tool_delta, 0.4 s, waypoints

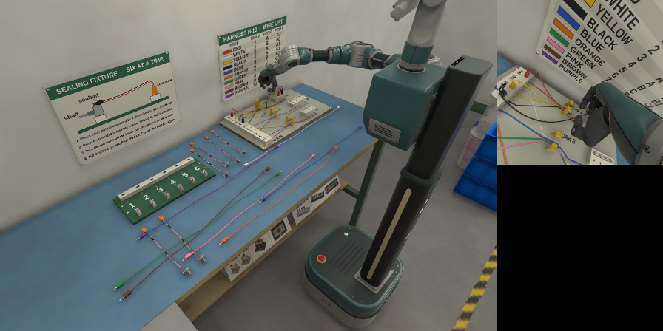R 79 668 1321, -3 100 4, -68 -6 73, 7, tips 18 31 106, 18 62 108, 7 44 74, -10 40 66, -21 39 59. Base. Camera 1608, -1 65 76, 100 1 0

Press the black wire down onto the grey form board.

R533490564506486483501t500500500i500500500m500500500r500500500l500500500 B500500500
